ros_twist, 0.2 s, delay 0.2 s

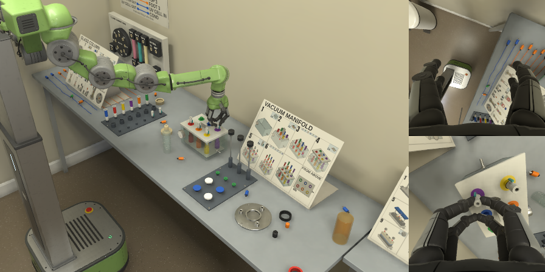R 629 -419 145, 4 7 -100, -94 35 -1, 5, tips 18 -9 144, 18 12 145, -18 5 144, -18 -4 144. L 118 688 283, 0 -1 -100, 95 32 0, 126, tips 18 74 147, 18 -74 147, -18 -74 147, -18 74 147. Base. Camera -418 -1652 1204, 51 64 -58, 78 -62 0

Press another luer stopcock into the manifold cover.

right_twist: {linear: {x: 0.012, y: -0.006, z: 0.054}, angular: {x: 0.00, y: 0.00, z: 0.00}}
right_gripper: {position: 0.000}
right_thumb: {thumb_x: -0.001, thumb_y: -0.124, thumb_z: 0.081}
right_index: {index_x: 0.000, index_y: 0.178, index_z: 0.140}
right_middle: {middle_x: 0.000, middle_y: 0.157, middle_z: 0.137}
right_ring: {ring_x: 0.000, ring_y: -0.157, ring_z: 0.142}
left_twist: {linear: {x: 0.007, y: -0.003, z: 0.001}, angular: {x: 0.00, y: 0.00, z: 0.00}}
left_gripper: {position: 0.126}
left_thumb: {thumb_x: 0.000, thumb_y: 0.000, thumb_z: 0.000}
left_index: {index_x: 0.000, index_y: 0.000, index_z: 0.000}
left_middle: {middle_x: 0.000, middle_y: 0.000, middle_z: 0.000}
left_ring: {ring_x: 0.000, ring_y: 0.000, ring_z: 0.000}
cmd_vel: {linear: {x: 0.000, y: 0.000}, angular: {z: 0.00}}
